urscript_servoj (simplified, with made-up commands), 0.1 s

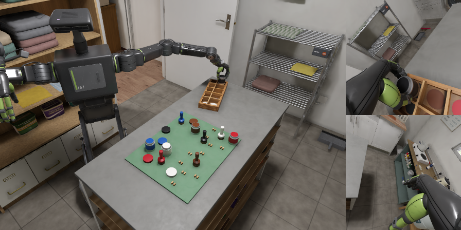R joints 125 64 -80 113 -88 98 -130, 409 -271 381, 0 0 -100, 100 0 0, 96, tips 15 -12 123, 21 106 124, 4 106 125, -13 107 122, -28 104 102. L joints 95 123 -99 61 64 -56 46, 7 872 89, 0 1 -100, 14 -99 -1, 43, tips 14 -18 124, 24 -75 125, 6 -76 125, -10 -43 56, -22 -42 51. Torso joints 421. Base. Camera 1272 53 908, -74 26 -62, 34 94 0
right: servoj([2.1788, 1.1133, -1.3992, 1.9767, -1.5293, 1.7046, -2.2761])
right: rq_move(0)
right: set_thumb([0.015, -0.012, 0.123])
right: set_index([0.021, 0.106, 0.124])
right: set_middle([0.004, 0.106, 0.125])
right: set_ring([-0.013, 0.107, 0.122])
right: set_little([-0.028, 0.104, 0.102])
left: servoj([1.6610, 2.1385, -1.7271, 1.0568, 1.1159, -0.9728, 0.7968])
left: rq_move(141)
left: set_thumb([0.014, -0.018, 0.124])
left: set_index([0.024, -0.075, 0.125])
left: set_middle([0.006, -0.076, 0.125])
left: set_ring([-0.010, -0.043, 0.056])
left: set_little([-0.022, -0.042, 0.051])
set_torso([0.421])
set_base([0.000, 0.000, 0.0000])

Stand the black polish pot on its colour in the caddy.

left: servoj([1.6885, 2.1362, -1.7837, 1.0476, 1.1119, -0.9374, 0.8112])
left: rq_move(180)
left: set_thumb([0.017, -0.052, 0.114])
left: set_index([0.022, -0.058, 0.121])
left: set_middle([0.005, -0.058, 0.120])
left: set_ring([-0.010, -0.042, 0.056])
left: set_little([-0.021, -0.041, 0.051])
